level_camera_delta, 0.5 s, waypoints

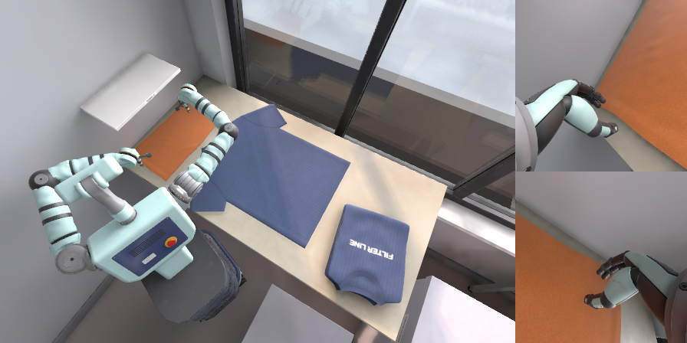R -434 1096 965, 0 100 -1, -62 1 79, 42, tips 13 12 104, 18 66 106, 4 67 105. L -621 1095 632, 0 100 0, 56 0 -83, 42, tips 13 -12 104, 18 -66 106, 4 -67 105. Base. Camera 1151, -3 89 46, 100 3 0

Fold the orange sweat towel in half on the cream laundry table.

R501500500500500500501t500500500i500500500m500501500 L500500500500500500501t500500500i500500501m500499500 B502498516
